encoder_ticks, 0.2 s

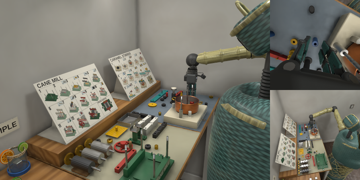R joints 133 57 47 108 -70 -79 8, 691 -363 80, -1 0 -100, -54 84 1, 37. Torso joints 512. Base. Camera -284 712 632, 79 -51 -34, -55 -83 -3
3558,2697,2579,3277,1248,1151,2135,37,512,0,0,2048

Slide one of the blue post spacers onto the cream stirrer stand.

3543,2697,2570,3283,1235,1171,2139,37,511,0,0,2048
